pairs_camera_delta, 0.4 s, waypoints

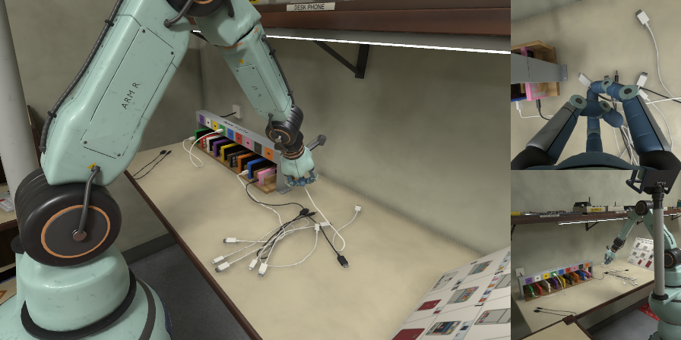R 142 35 853, 30 56 78, 5 80 -60, 12, tips 0 29 102, 6 -3 142, -5 -3 141. Base. Camera 536, 1 -89 -46

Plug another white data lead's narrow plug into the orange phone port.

position x=-110 y=-26 z=+32 rotation rx=-9.1 ry=+1.7 rz=-16.5 grip=+4 thumb thumb_x=+0 thumb_y=+0 thumb_z=+0 index index_x=-13 index_y=-2 index_z=-7 middle middle_x=+13 middle_y=-2 middle_z=-8 | base forward=+0 left=+0 turn_left=+0.0
